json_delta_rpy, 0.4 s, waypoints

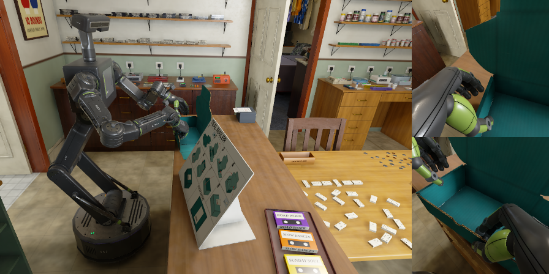R 470 -119 922, -30 43 -85, 90 43 -10, 0, tips 15 38 124, 21 51 125, 5 50 124, -12 44 119, -28 50 109. L 507 42 976, 35 -30 -89, -67 -75 -1, 47, tips 15 -16 124, 21 -78 125, 4 -78 125, -13 -79 122, -27 -81 110. Base. Camera 503 -1401 1538, 9 89 -44, 100 -8 3

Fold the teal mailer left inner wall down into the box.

{"right": {"position": {"x": -1.3, "y": -1.4, "z": -5.1}, "rotation": {"roll": -0.4, "pitch": 0.4, "yaw": -0.1}, "thumb": {"thumb_x": -2.9, "thumb_y": 31.0, "thumb_z": -15.0}, "index": {"index_x": -2.7, "index_y": -20.8, "index_z": -11.0}, "middle": {"middle_x": -0.3, "middle_y": -1.2, "middle_z": -0.7}, "ring": {"ring_x": 2.8, "ring_y": -9.2, "ring_z": -5.9}, "little": {"little_x": 0.1, "little_y": 0.0, "little_z": 0.0}}, "left": {"position": {"x": -5.3, "y": -3.2, "z": 4.0}, "rotation": {"roll": 4.4, "pitch": 5.3, "yaw": -14.8}, "grip": 0.54, "thumb": {"thumb_x": 0.0, "thumb_y": 2.8, "thumb_z": 0.0}, "index": {"index_x": 0.0, "index_y": -1.3, "index_z": 0.0}, "middle": {"middle_x": 0.0, "middle_y": -2.3, "middle_z": 0.0}, "ring": {"ring_x": 0.0, "ring_y": -1.5, "ring_z": 0.0}, "little": {"little_x": 0.0, "little_y": -1.2, "little_z": 0.0}}, "base": {"forward": 0.0, "left": -0.1, "turn_left": 0.0}}
